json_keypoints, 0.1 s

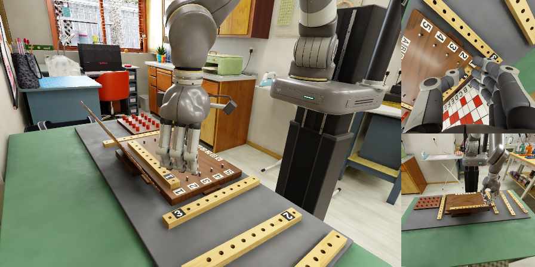R 618 125 113, 0 0 -100, 70 71 0, 13, tips 0 -19 176, 30 18 178, 0 17 178, -30 17 178. Camera 817 528 362, -47 -80 -37, -87 49 6
{"arm": {"points": [617.1, 125.1, 232.7, 605.9, 112.7, 112.7, 629.2, 136.4, 112.7], "thumb": [0.0, -19.3, 175.7], "index": [30.3, 17.5, 177.9], "middle": [0.0, 17.2, 177.8], "ring": [-30.3, 17.1, 178.0]}}

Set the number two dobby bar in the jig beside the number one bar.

{"arm": {"points": [607.0, 159.9, 232.6, 597.4, 146.7, 112.5, 617.0, 174.0, 112.7], "thumb": [0.0, -19.8, 175.6], "index": [30.3, 18.3, 177.8], "middle": [0.0, 16.9, 177.9], "ring": [-30.3, 16.9, 178.0]}}
